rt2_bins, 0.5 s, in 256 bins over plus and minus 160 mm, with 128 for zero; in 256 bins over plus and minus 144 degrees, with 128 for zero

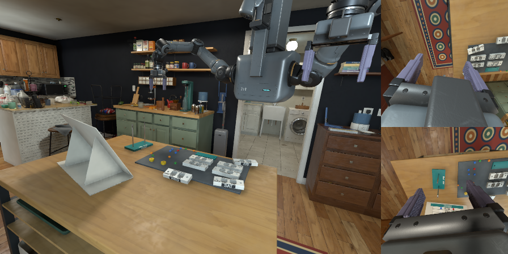R 326 -609 410, 3 3 -100, -39 92 2, 94. L 542 374 470, 0 0 -100, 0 -100 0, 94. Base. Camera 1086 425 432, -72 -66 -23, -68 73 5

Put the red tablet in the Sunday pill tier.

0 94 126 48 131 126 155 0 128 128 128 128 128 128 0 128 128 128
